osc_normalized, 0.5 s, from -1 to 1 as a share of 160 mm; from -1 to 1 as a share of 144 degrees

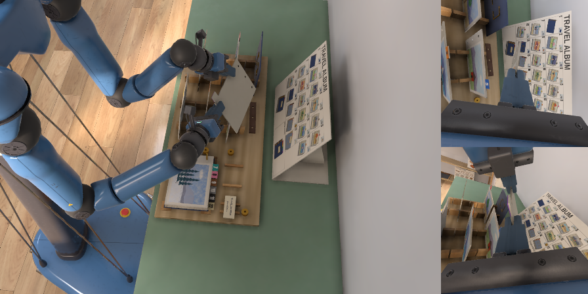R 510 105 290, 40 91 -15, 81 -26 53, 2. L 541 235 306, 59 38 -71, 80 -26 53, 2. Base. Camera 545 -805 1399, -2 57 -82, 100 4 0

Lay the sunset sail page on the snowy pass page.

[0.000, 0.000, 0.000, 0.000, 0.000, 0.000, 1.00, 0.002, -0.001, -0.003, 0.000, 0.000, 0.000, 0.49, 0.000, 0.000, 0.000]
